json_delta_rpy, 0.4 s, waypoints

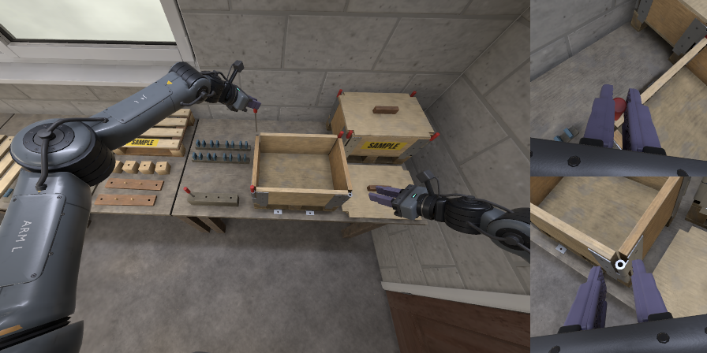R 490 -341 317, 50 50 -71, 71 -71 0, 30. L 787 106 396, 53 -54 -66, -72 -70 0, 15. Base. Head 6 62. Camera 224 7 866, 47 5 -88, 11 -99 0

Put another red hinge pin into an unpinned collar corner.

{"left": {"position": {"x": -1.0, "y": -1.6, "z": -89.3}, "grip": 0.00}, "base": {"forward": 0.1, "left": 0.0, "turn_left": 0.0}, "head": {"pan": 0.1, "tilt": 0.0}}
